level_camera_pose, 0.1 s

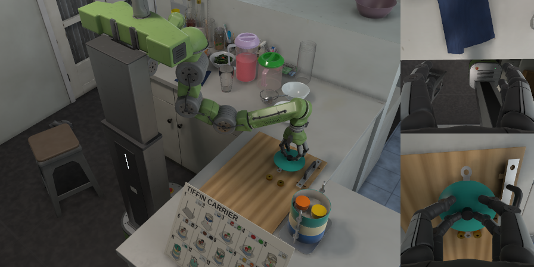R 349 1184 1190, 0 100 0, 75 1 -66, 40, tips 19 -28 146, 18 28 146, -18 18 146, -18 -19 146. L -160 1102 1852, 0 100 0, 75 0 -66, 126, tips 18 74 147, 18 -74 147, -18 -74 147, -18 74 147. Base. Camera 1253, -3 66 75, 100 5 0
R587796547500600500575501434040t500500500i500500500m500500500r500500500 L460775713500600500575500434126t500500500i500500500m500500500r500500500 B500500500

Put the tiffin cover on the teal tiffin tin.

R583787540499600500569501428040m500492498r500508498
